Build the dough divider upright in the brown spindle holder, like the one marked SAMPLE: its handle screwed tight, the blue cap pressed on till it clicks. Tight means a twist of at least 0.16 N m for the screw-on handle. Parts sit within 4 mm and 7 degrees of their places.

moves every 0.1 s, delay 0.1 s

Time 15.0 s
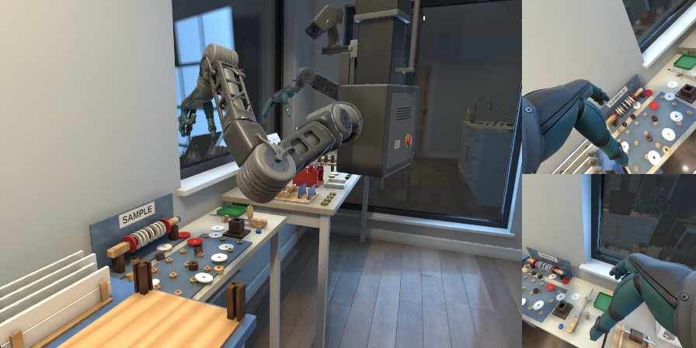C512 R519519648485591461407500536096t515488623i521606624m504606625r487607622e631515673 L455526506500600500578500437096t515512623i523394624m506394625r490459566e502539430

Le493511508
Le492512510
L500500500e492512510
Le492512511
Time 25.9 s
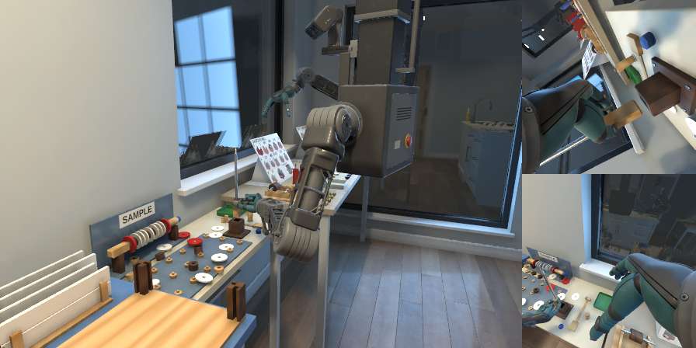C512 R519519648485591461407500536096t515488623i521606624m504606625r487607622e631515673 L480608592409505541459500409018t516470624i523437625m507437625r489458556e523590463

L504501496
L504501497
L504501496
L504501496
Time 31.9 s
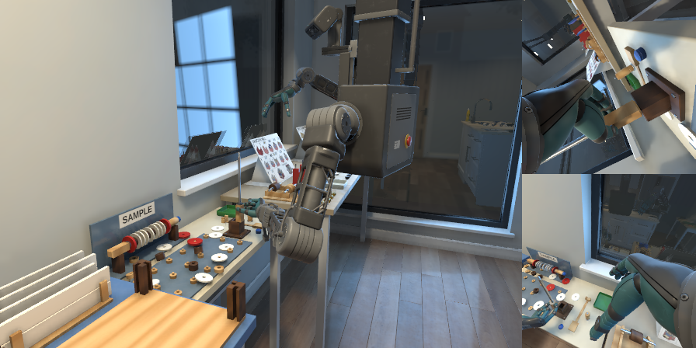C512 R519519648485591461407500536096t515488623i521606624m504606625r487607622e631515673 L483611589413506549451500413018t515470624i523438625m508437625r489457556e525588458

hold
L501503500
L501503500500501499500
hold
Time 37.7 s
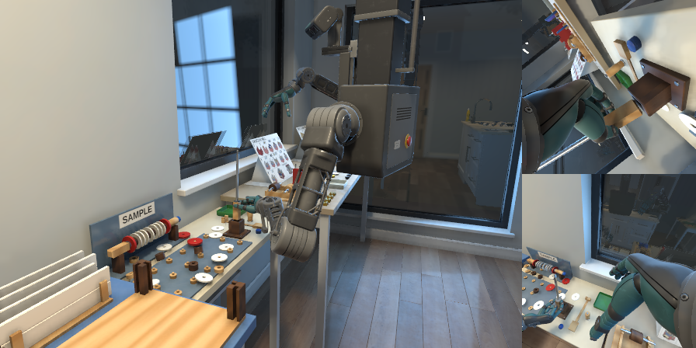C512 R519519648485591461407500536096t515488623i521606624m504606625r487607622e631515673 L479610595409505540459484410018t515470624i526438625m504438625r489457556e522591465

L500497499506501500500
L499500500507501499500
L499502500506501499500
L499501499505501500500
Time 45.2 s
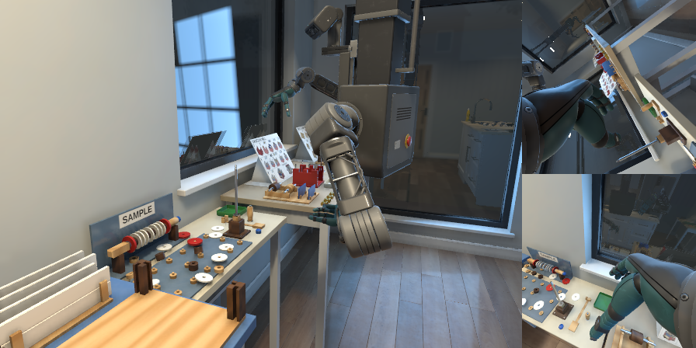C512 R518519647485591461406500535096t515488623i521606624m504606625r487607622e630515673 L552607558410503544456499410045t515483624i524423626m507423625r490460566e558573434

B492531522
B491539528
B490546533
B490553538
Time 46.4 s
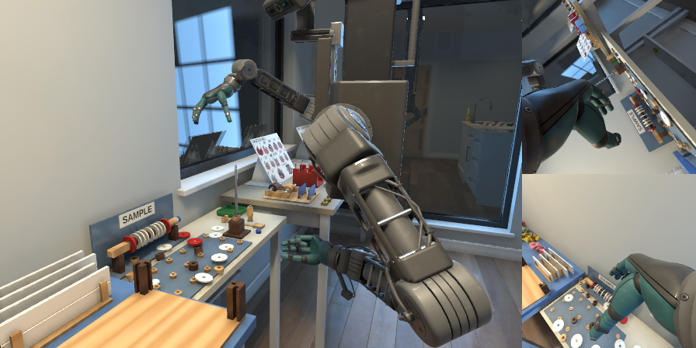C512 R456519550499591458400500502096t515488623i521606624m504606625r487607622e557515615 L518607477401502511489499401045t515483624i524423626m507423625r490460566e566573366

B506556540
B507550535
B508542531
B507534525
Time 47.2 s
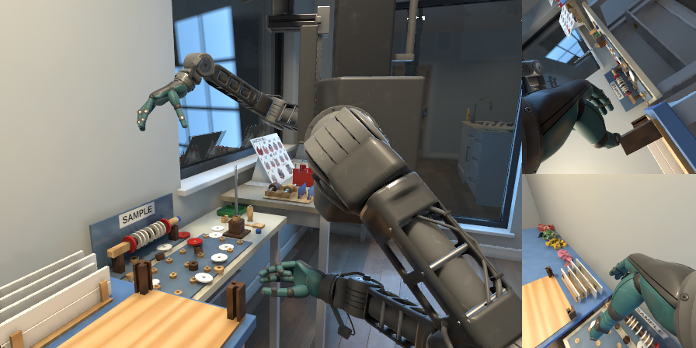C512 R431519499506591458401500485096t515488623i521606624m504606625r487607622e516515577 L504607437400503494506499400045t515483624i524423626m507423625r490460566e570573333

hold
hold
hold
hold
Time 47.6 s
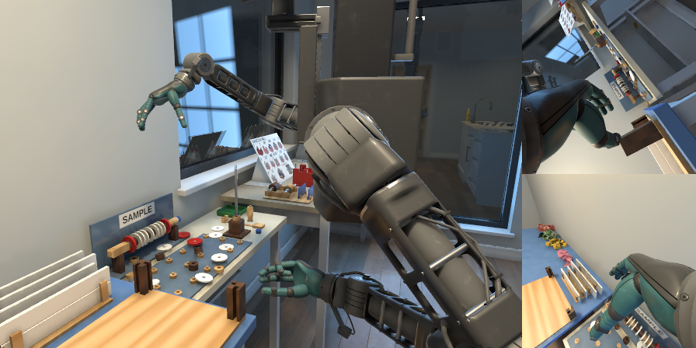C512 R431519500506591458401500485096t515488623i521606624m504606625r487607622e516515577 L504607438400503494506499400045t515483624i524423626m507423625r490460566e570573333

hold
hold
hold
hold
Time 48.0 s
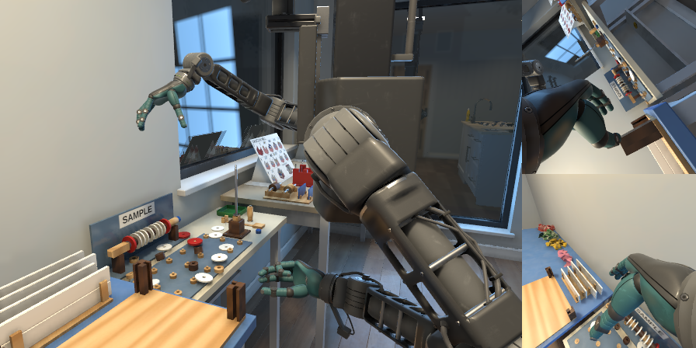C512 R431519500506591458401500485096t515488623i521606624m504606625r487607622e516515577 L504607438400503494506499400045t515483624i524423626m507423625r490460566e570573333

hold
Rm500497500
Ri498500500m500480498r500487501
Ri496500500m500453483r500460494
Ri495500500m502445459r502439468
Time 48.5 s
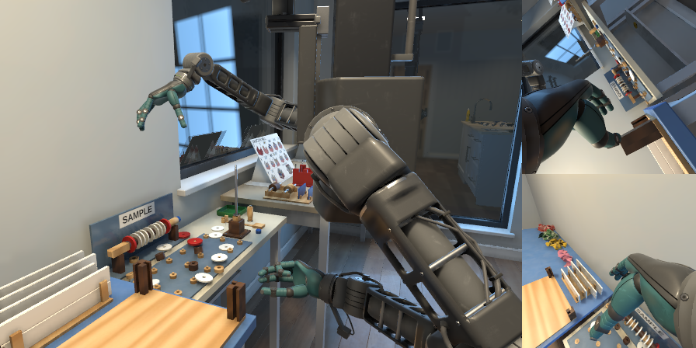C512 R431519500506591458401500485096t515488623i521606624m504600625r488604622e516515577 L504607438400503494506499400045t515483624i524423626m507423625r490460566e570573333

Rm503461454r503450451
Ri498500500m502485468r503476453
hold
Rm500500496r500500491
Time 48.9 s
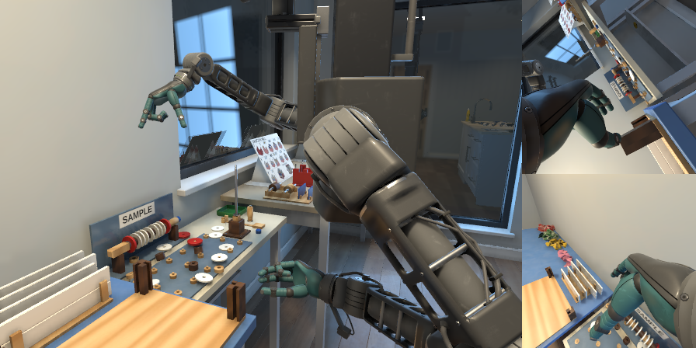C512 R431519500506591458401500485071t515488623i516604624m506544578r490540576e516515577 L504607438400503494506499400045t515483624i524423626m507423625r490460566e570573333

Rt500502501i500498501
R501507504500502500500t500512501i500489501
R502516511500504500500
R504528519500506500500t500513501i500486501
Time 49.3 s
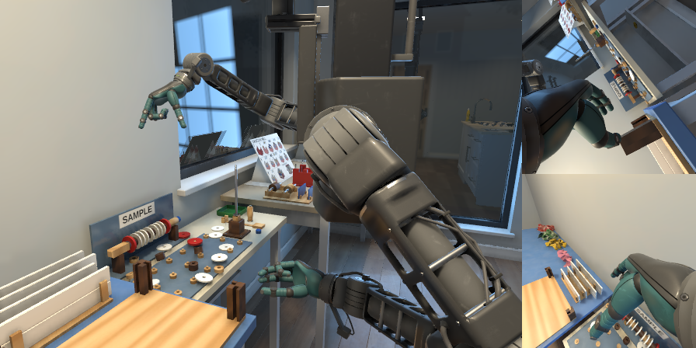C512 R431520501506591458401500486067t515490624i516601625m506544574r490540567e517515577 L504607438400503494506499400045t515483624i524423626m507423625r490460566e570573333

R505538525500508500500i500488500
R505543528500510500500t500506499i500494500
R505544528500510500500t500503500i500496500
R505543528500510500500t500503500
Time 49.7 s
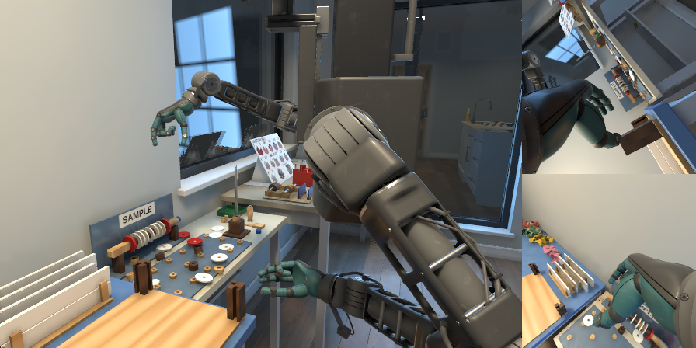C512 R433535510501591458400500498045t515504625i516585625m506544574r490540567e528520582 L504607438400503494506499400045t515483624i524423626m507423625r490460566e570573333

R505543529500510500500t500503500
R505544529500510500500
R506543529500510500500t500502500
R506543529500511500500t500502500i500496500r500500499
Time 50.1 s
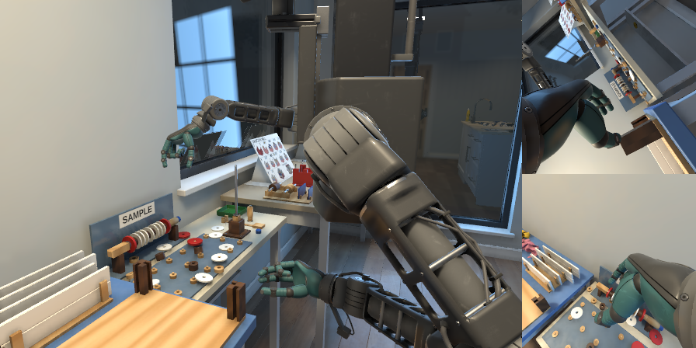C512 R435553523495590458401500513041t515508625i516584626m506544574r490540567e542522584 L504607438400503494506499400045t515483624i524423626m507423625r490460566e570573333

R505543528501511500500t500499500i499500500
R505544528501510500500t500504500i500495500
R505544528500510500500t500501500i500502500
R505543529500510500500
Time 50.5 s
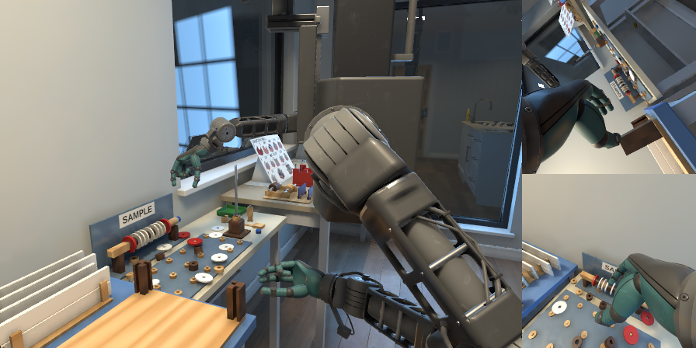C512 R437572535488591460404500528039t515509625i515582626m506544574r490540566e550522585 L504607438400503494506499400045t515483624i524423626m507423625r490460566e570573333

R505543529500510500500
R505543529500510500500
R505544528500510500500
R505544528501511500500
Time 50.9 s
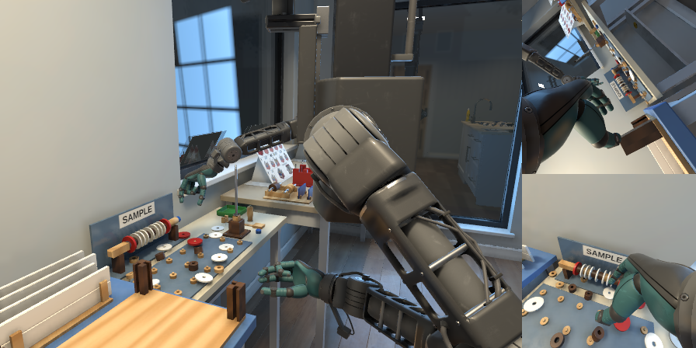C512 R439591547482590461409500542039t515510625i515584626m506544574r490540566e554523585 L504607438400503494506499400045t515483624i524423626m507423625r490460566e570573333

R505543528501511500500
R505542528500510500500
R505542528500510500500
R504536524501508500500
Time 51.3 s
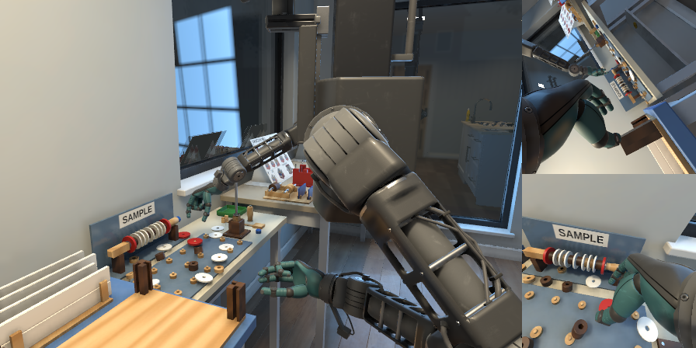C512 R442610560477591464417500555039t515510625i515584626m506544574r490540566e553526585 L504607438400503494506499400045t515483624i524423626m507423625r490460566e570573333

R503526517501506501500
R502515510500504501500
R501506504500502500500
hold
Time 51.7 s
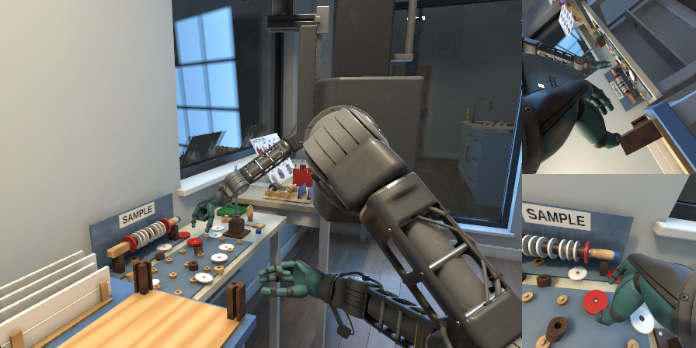C512 R443622567473590467422500563039t515510625i515584626m506544574r490540566e551530584 L504607438400503494506499400045t515483624i524423626m507423625r490460566e570573333

hold
hold
hold
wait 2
Re503505499
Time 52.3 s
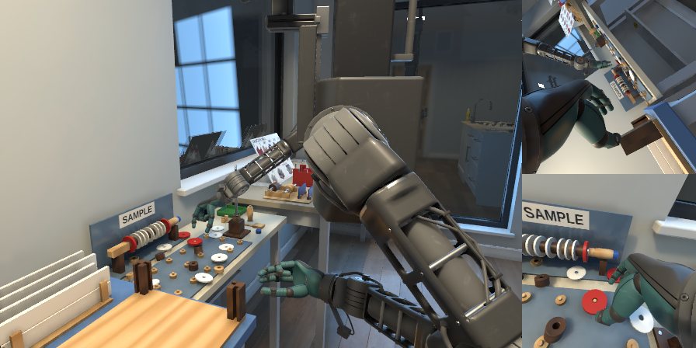C512 R443622568473591467423500563039t515510625i515584626m506544574r490540566e551530584 L504607438400503494506499400045t515483624i524423626m507423625r490460566e570573333

hold
R501501499e504506499
R498498499e504506499
Re504506499
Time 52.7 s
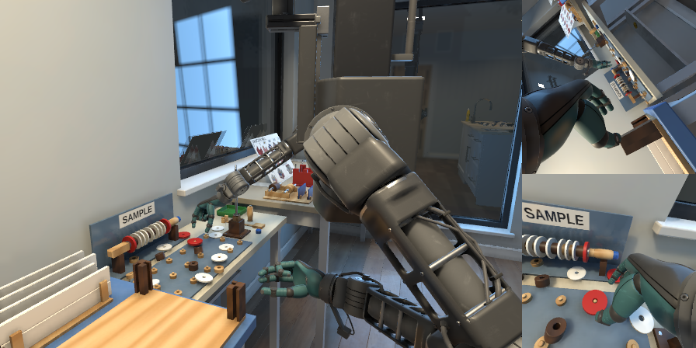C512 R443622568473591467423500564039t515510625i515584626m506544574r490540566e552532584 L504607438400503494506499400045t515483624i524423626m507423625r490460566e570573333

hold
Re504507499
Re506510498
Re506510498
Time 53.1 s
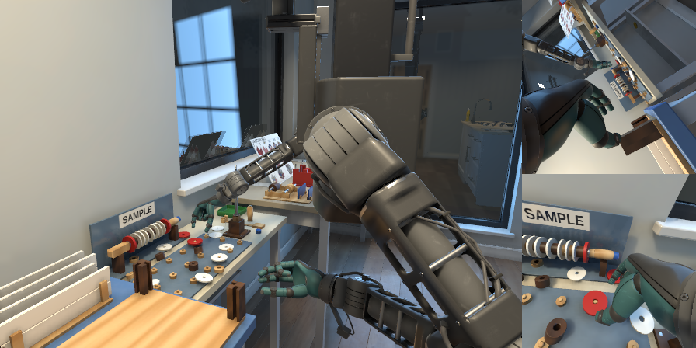C512 R443622568473591467423500564039t515510625i515584626m506544574r490540566e553534584 L504607438400503494506499400045t515483624i524423626m507423625r490460566e570573333

R499499500e506509498
R499500499500499500500e506513497
Re508514496
Re509516495
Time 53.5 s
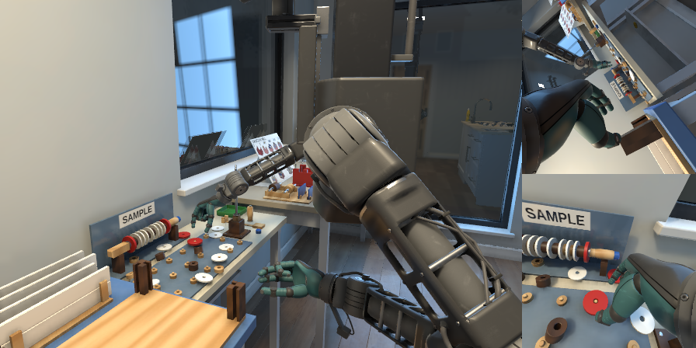C512 R443622568473591467423500563039t515510625i515584626m506544574r490540566e556539582 L504607438400503494506499400045t515483624i524423626m507423625r490460566e570573333

Re510520493
Re511524491
R499500499e511526489
Re511528487
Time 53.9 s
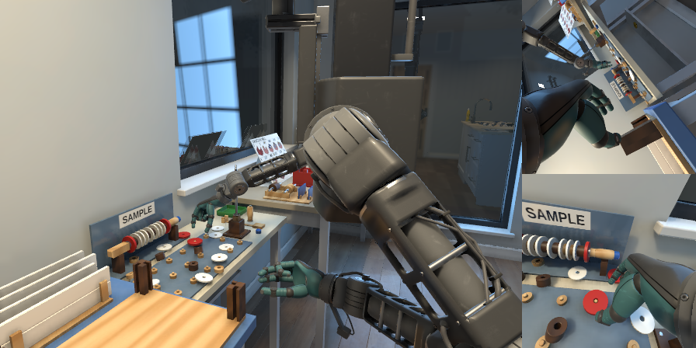C512 R443622568473591467423500563039t515510625i515584626m506544574r490540566e560547579 L504607438400503494506499400045t515483624i524423626m507423625r490460566e570573333

Re511531484
Re510533481
Re509534478
R500500500e507535476
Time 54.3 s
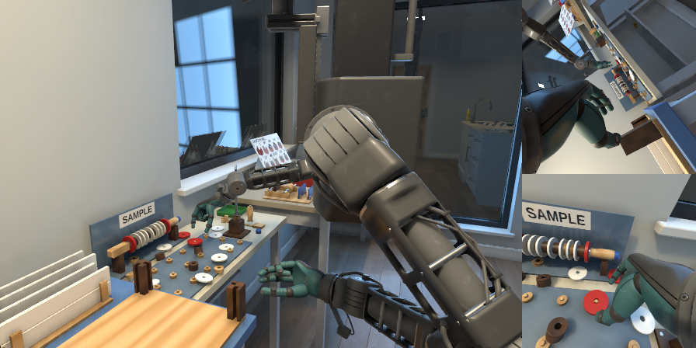C512 R443622568473591467423500563039t515510625i515584626m506544574r490540566e565560573 L504607438400503494506499400045t515483624i524423626m507423625r490460566e570573333

Re505535473
Re502530474
hold
hold
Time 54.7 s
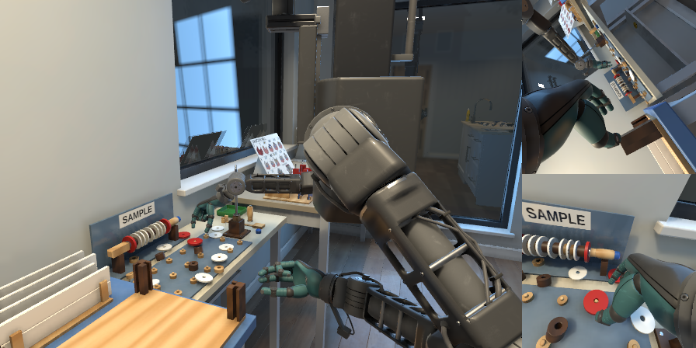C512 R443622567473590467423500563039t515510625i515584626m506544574r490540566e566574562 L504607438400503494506499400045t515483624i524423626m507423625r490460566e570573333

hold
hold
hold
R494507495
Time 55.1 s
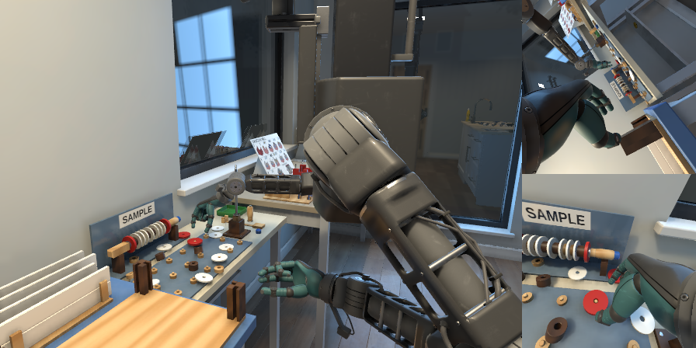C512 R443622568473591467423500563039t515510625i515584626m506544574r490540566e566575561 L504607438400503494506499400045t515483624i524423626m507423625r490460566e570573333

R489515491
R488518490
R492518493501501500500
R496515497
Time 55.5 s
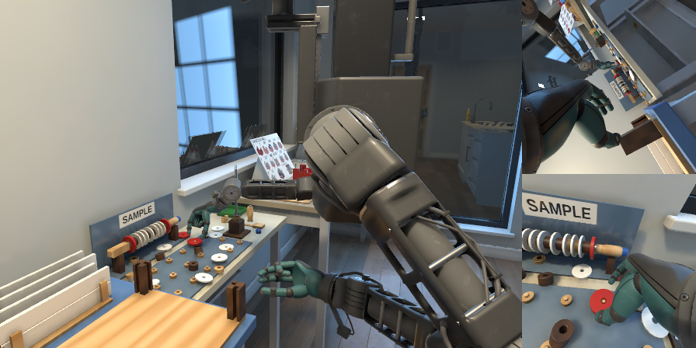C512 R439628564473591467423500563039t515510625i515584626m506544574r490540566e563578559 L504607438400502494506499400045t515483624i524423626m507423625r490460566e570573333

R499512499
R500506500
hold
R500500500
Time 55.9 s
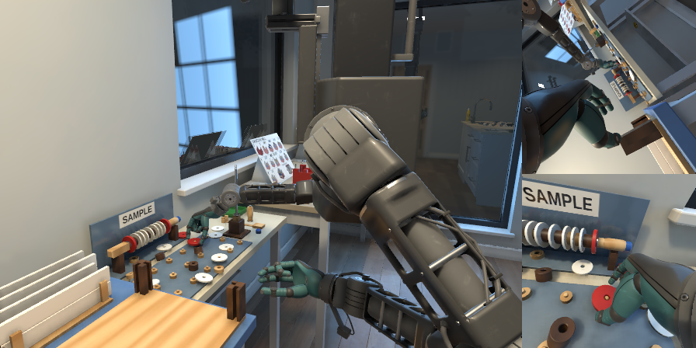C512 R438632564473591468423500564039t515510625i515584626m506544574r490540566e561580556 L504607438400503494506499400045t515483624i524423626m507423625r490460566e570573333

hold
Rt500503500i500496500
hold
Rt500503500i500496500
Rt500499500i499500500
Rt500505499i500493499m500500499
Rt500513498i501486498m500500497r500500497
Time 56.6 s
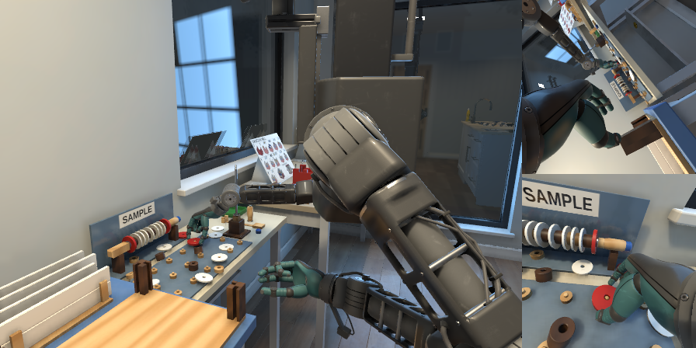C512 R438632564473591468423500564036t515511625i515581626m506544574r490540566e561581556 L504607438400503494506499400045t515483624i524423626m507423625r490460566e570573333

Rt501519497i502481497
Rt501516498i502485498m500500497r500500497
Rt500513499i501490499m500500497r500500497
Ri501488498m500500497
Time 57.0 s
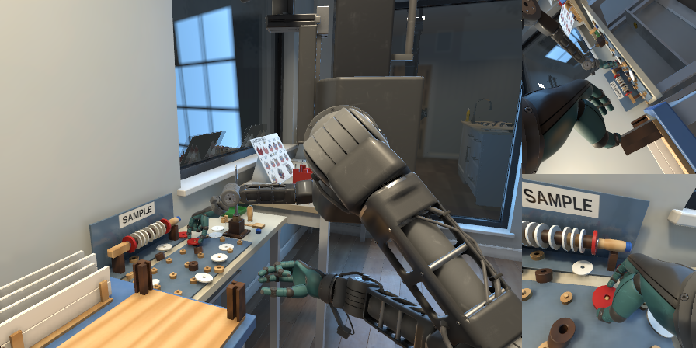C512 R438632564473591468423499564029t516515624i516575625m506544571r490540563e561580556 L504607438400503494506499400045t515483624i524423626m507423625r490460566e570573333

Rt500514498i501487498m500500497r500500497
Rt500517497i501484497m500500497r500501498
hold
Rt500516497i501485497m500500497r500501498
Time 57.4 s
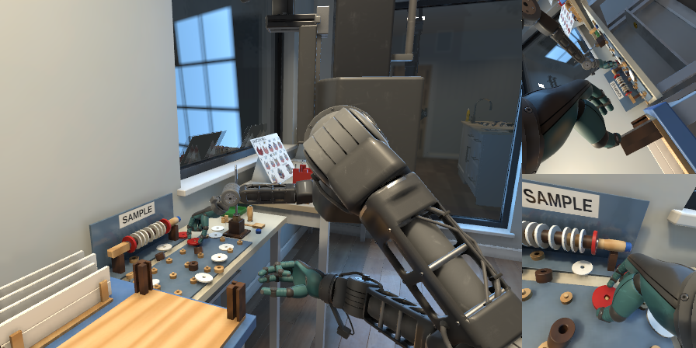C512 R438631564473591468423499564024t516519624i516572625m506544567r490540559e561580556 L504607438400503494506499400045t515483624i524423626m507423625r490460566e570573333

hold
hold
Rt500517497i501484496m500501498r500501498
hold
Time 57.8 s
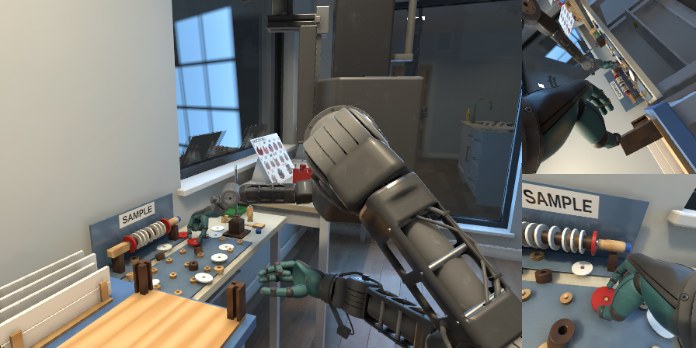C512 R438631564473591468423499564024t516519624i516572625m506544564r490541557e561580557 L504607438400503494506499400045t515483624i524423626m507423625r490460566e570573333

hold
R501495500
R502486500
R502470501
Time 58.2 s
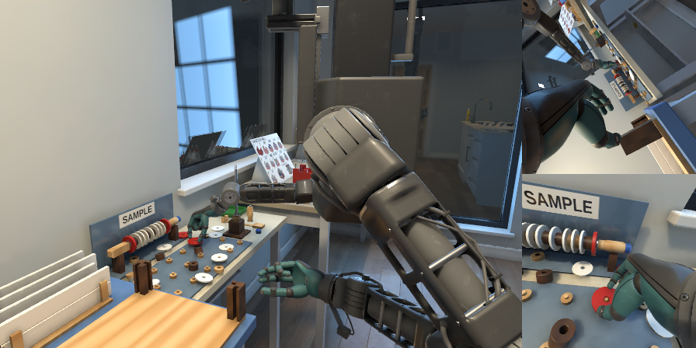C512 R438630564473591468423500564025t516519624i515572625m506545563r490542556e561580557 L504607438400503494506499400045t515483624i524423626m507423625r490460566e570573333

R503457503t501514497i502487497r500501500
R507451509499498500500t500509499i501493499
R512451514499497500500t500507499i501495499
R515452517500496500500t500509499i501493499
